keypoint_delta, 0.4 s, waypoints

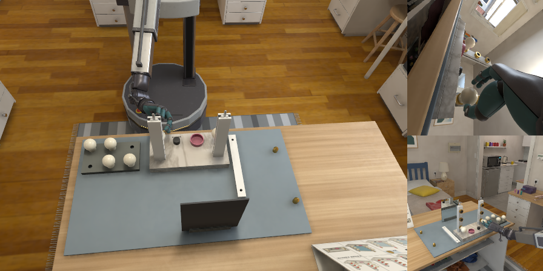R -123 882 611, 2 -2 -100, 89 -45 3, 51, tips 15 15 122, 24 80 123, 6 80 123, -8 31 78, -18 32 70. Base. Camera 973, 4 83 56, 100 -5 0

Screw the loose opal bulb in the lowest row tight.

R496508486501439500512537501t500500500i500500500r500500499l500500501 B500500500
